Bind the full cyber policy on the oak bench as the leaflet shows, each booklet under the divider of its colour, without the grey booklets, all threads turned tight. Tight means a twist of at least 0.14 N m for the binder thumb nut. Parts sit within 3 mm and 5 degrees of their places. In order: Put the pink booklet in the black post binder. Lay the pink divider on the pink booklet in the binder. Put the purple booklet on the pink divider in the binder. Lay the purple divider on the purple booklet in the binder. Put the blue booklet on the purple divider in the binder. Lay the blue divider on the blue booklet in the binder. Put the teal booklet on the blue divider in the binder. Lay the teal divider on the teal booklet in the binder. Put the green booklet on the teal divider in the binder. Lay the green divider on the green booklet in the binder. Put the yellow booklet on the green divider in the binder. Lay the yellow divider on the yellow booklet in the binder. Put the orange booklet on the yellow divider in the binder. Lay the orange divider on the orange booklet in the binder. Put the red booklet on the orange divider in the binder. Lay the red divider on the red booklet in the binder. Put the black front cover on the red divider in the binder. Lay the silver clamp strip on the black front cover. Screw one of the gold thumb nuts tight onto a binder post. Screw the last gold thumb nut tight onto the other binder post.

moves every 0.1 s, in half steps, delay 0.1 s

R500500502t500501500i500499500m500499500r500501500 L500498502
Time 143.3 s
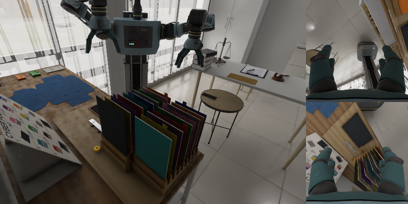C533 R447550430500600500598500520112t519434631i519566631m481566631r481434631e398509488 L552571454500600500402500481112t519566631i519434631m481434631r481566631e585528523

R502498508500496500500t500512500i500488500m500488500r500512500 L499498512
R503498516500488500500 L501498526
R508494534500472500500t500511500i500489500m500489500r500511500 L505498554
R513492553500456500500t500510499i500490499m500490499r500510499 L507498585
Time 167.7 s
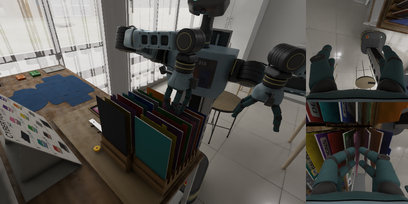C533 R524580362493599493567510574007t519488631i519512631m481512631r481488631e475537421 L596585361500600500415500553112t519566631i519434631m481434631r481566631e665561372

R498520502
hold
hold
hold
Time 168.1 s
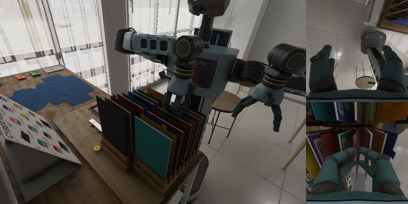C533 R524583362493599492567510574007t519488631i519512631m481512631r481488631e475539421 L596586361500600500415500553112t519566631i519434631m481434631r481566631e665561372

hold
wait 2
R498500504
hold
R498500506
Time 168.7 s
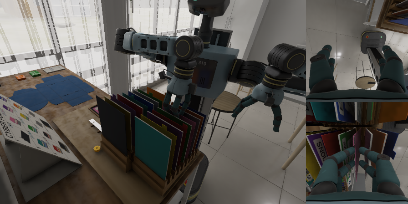C533 R524583362493599492567510574007t519488631i519512631m481512631r481488631e474539421 L596586361500600500415500553112t519566631i519434631m481434631r481566631e665561372

R498500504
hold
hold
Rt500504500i500495500m500495500r500505500
hold
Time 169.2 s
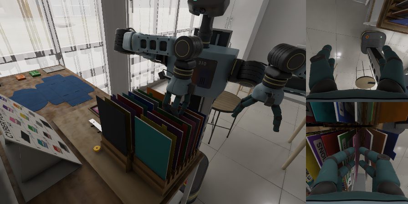C533 R524583362493599492567510574007t519488631i519512631m481512631r481488631e474539421 L596586361500600500415500553112t519566631i519434631m481434631r481566631e665561372

Rt500504500i500495500m500495500r500505500
Rt500504500i500495500m500495500r500505500
R500494504t500501500i500498499m500498499r500502499
R500484504502500500500t500508495i500485492m500485492r500515492
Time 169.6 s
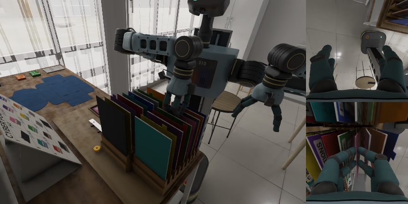C533 R524583362493599492567510574000t519492631i519508632m481508632r481493632e474539421 L596585361500600500415500553112t519566631i519434631m481434631r481566631e665561372

R498466504502500498500t500517490i500473482m500473482r500527482
R498444504504500496500t500522486i500466475m500466475r500534475
R494424506503500490500i500468476
R489408511497498486500i500468477m500468477
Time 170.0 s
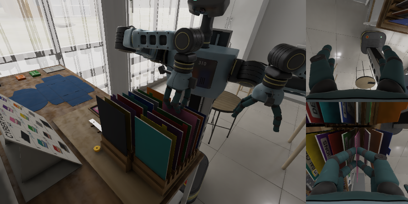C533 R524577363495600494567508574000t519494629i519505630m481506630r481494630e475537421 L596586361500600500415500553112t519566631i519434631m481434631r481566631e665561372

R481394519487500479500
R470386528479500473500
R460384538474500469500
R449388547472500466500
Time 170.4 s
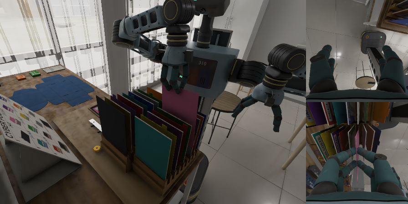C533 R520558365508599486568505574000t519494629i519505630m481506630r481495630e471533426 L596586361500600500415500553112t519566631i519434631m481434631r481566631e665561372

R441394555472500466500
R435400561472500466500
R430408564472500466500
R426416568474500467500
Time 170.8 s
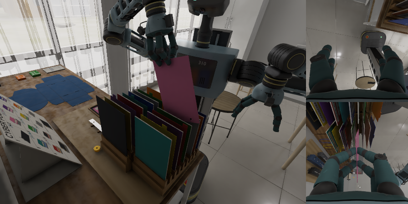C533 R511539374528591468568504573000t519494629i519505630m481506630r481495630e459533440 L596586361500600500415500553112t519566631i519434631m481434631r481566631e665561372

R422434572478504465500
R416462578488508465500
R411490583496512464500
R407512587504514464500
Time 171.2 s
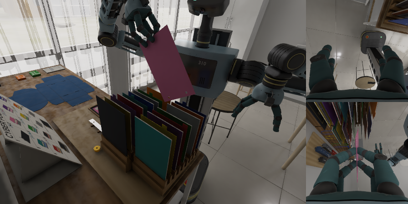C533 R497529387544578456571499570000t519494629i519505630m481506630r481495630e448539455 L596585361500600500415500553112t519566631i519434631m481434631r481566631e665561372

R405524591506514462500
R405530591508516462500
R405532591510516462500
R405532591510516462500
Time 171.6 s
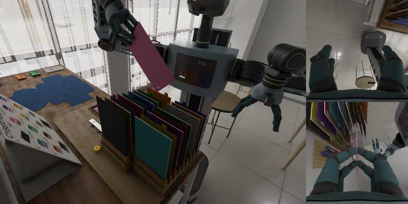C533 R481532402557568453575481563000t519494629i519505630m481506630r481495630e442550476 L596585361500600500415500553112t519566631i519434631m481434631r481566631e665561372

R405530591510514462500
R405530591510514462500
R407532591510516462500
R407534591510516464500
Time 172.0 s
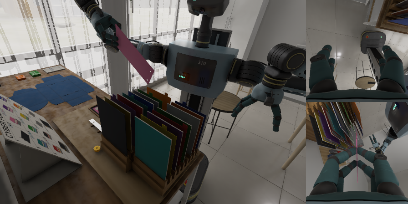C533 R464537418567556450574460555000t519494629i519505630m481506630r481495630e444558496 L596585361500600500415500553112t519566631i519434631m481434631r481566631e665561372

R415540584510516464500
R428554572512514463500
R445572557516514463500e533506556
R460592542518514461500e530508546
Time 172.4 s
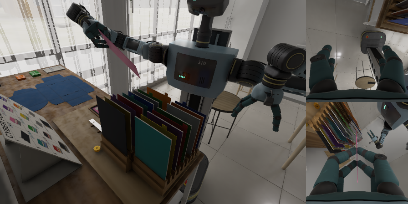C533 R450544432573542446567441545000t519494629i519505630m481506630r481495630e451560511 L596585361500600500415500553112t519566631i519434631m481434631r481566631e665561372

R470604530520514463500e528504538
R477610525522514463500
R479610525522514463500
R481608525520512463500t500520488m500468476r500533475
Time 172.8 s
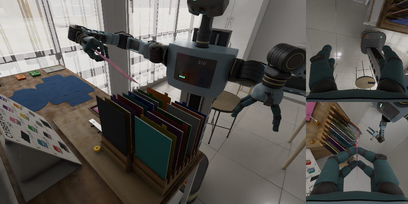C533 R444562437577531444554422531000t519494629i519505630m481506630r481495630e457560519 L596585361500600500415500553112t519566631i519434631m481434631r481566631e665561372

R481610525520512463500
R479610523520514463500
R479610523522514463500
R481610525522514463500
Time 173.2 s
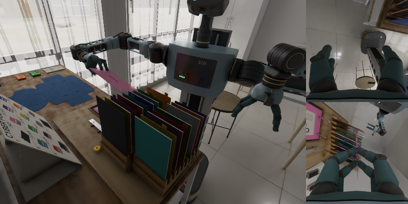C533 R440582441578519441535408518000t519494629i519505630m481506630r481495630e458560520 L596585361500600500415500553112t519566631i519434631m481434631r481566631e665561372

R481608525520514463500
R481608525520514463500
R483602521518512467500
R487592517515510473500
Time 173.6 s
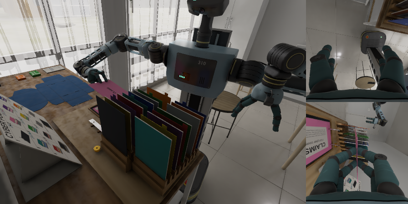C533 R436601445576507436513401504000t519494629i519505630m481506630r481495630e454562516 L596585361500600500415500553112t519566631i519434631m481434631r481566631e665561372

R493572512511506483500
R498548506507504490500
R502526504
R502510502502500500500
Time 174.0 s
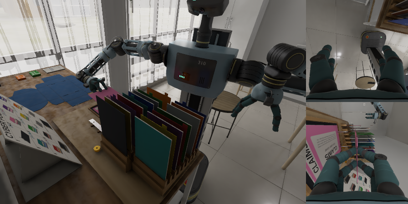C533 R435613447574503433502400498000t519494629i519505630m481506630r481495630e450566510 L596585361500600500415500553112t519566631i519434631m481434631r481566631e665561372

hold
hold
hold
hold
hold
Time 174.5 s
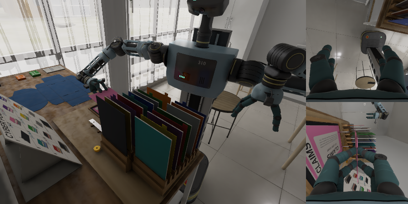C533 R435614447574504433502400497000t519494629i519505630m481506630r481495630e450567509 L596585361500600500415500553112t519566631i519434631m481434631r481566631e665561372

R504498500
R506498500
hold
R504498500t500519489
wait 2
R502500506
R499504514502500502500
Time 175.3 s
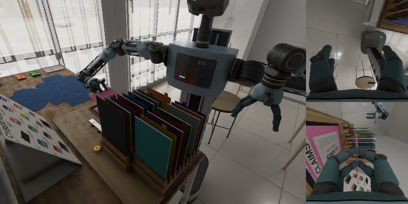C533 R435614447574504433502400497000t519494629i519505630m481506630r481495630e450566509 L596585361500600500415500553112t519566631i519434631m481434631r481566631e665561372

R499508524
R498512530504502502500
R498510528504502502500
R499508522
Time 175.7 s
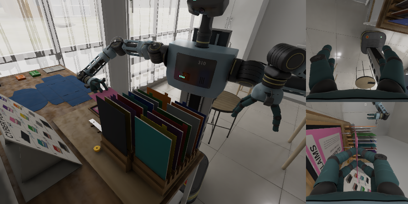C533 R435615450574505433503400496000t519494629i519505630m481506630r481495630e450566510 L596585361500600500415500553112t519566631i519434631m481434631r481566631e665561372

R499504512
R500508506
R502530502
R502550502
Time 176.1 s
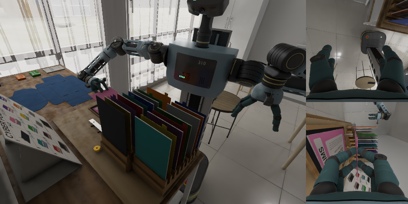C533 R434617453574506433504400495000t519494629i519505630m481506630r481495630e451566510 L596585361500600500415500553112t519566631i519434631m481434631r481566631e665561372

R504546500
hold
hold
R502498502502500502500
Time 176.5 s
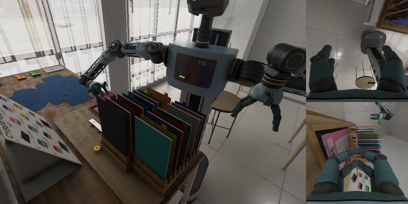C533 R434624453574506433504400495000t519494629i519505630m481506630r481495630e449570506 L596585361500600500415500553112t519566631i519434631m481434631r481566631e665561372

hold
hold
R502504500
R502508500
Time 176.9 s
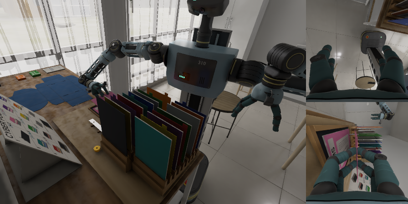C533 R434624453574507433504400494000t519494629i519505630m481506630r481495630e449570506 L596585361500600500415500553112t519566631i519434631m481434631r481566631e665561372

R502516500
R502520500
R504522500502500502500
R504518500504500504500
